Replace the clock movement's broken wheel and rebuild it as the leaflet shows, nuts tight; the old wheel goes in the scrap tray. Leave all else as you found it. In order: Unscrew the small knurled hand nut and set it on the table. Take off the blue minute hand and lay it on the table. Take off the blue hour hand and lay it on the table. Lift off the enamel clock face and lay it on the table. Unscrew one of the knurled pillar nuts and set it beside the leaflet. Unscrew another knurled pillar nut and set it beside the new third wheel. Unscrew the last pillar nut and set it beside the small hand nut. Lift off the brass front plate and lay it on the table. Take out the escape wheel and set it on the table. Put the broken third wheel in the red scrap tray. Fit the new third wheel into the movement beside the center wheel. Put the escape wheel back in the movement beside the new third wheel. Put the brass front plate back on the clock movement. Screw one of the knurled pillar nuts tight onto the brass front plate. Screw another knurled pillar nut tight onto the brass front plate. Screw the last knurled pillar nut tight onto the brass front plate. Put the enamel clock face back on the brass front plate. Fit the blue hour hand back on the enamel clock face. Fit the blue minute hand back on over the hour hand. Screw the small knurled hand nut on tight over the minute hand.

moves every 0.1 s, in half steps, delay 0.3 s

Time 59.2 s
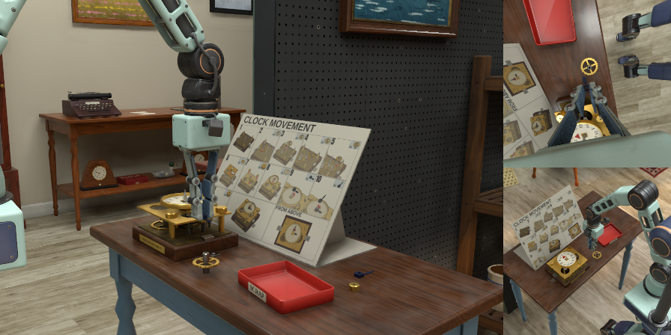C511 R477570498499600500421499438013e429434465

R514560459
R505560481
R503552493
R502538498
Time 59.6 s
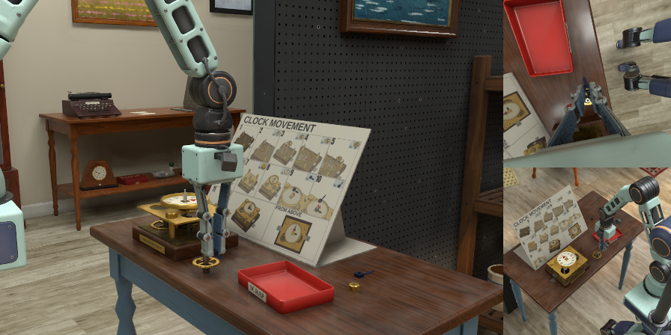C511 R482580483499600500421499438013e440437460

R500524500
R500514500
hold
hold
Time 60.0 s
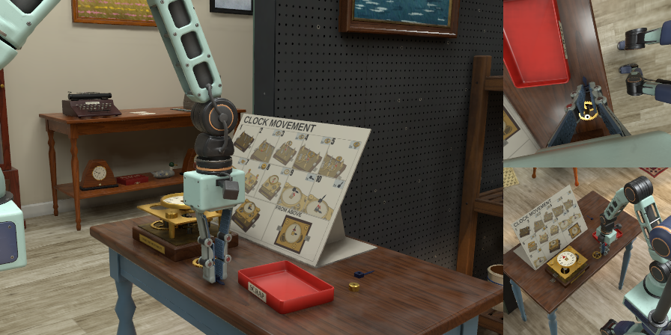C511 R483592480499600500421499438013e447444463

hold
R500500500
hold
hold
hold
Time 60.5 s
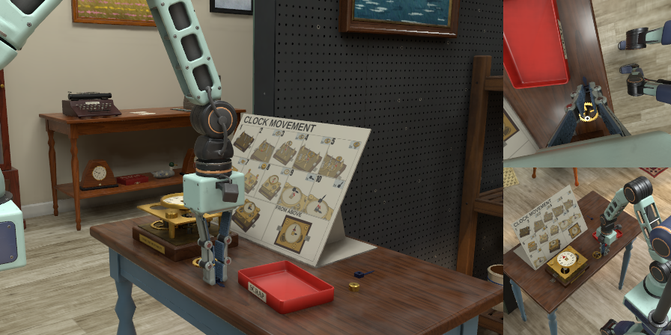C511 R483593480500600500421500438013e448444463

R500500500500500500511
hold
hold
hold
hold
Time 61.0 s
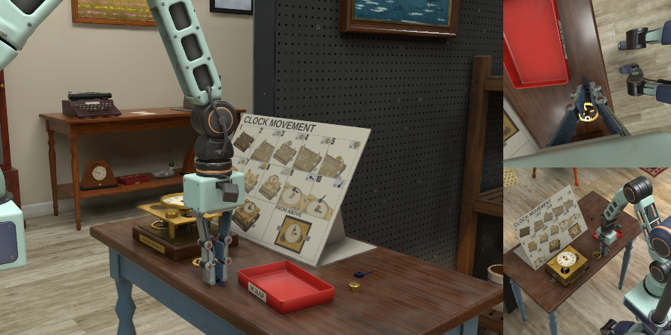C511 R483593480500600500421500438014e448444463

hold
R500492500
R498480502500500500503
R497458507
R495440517500500500517
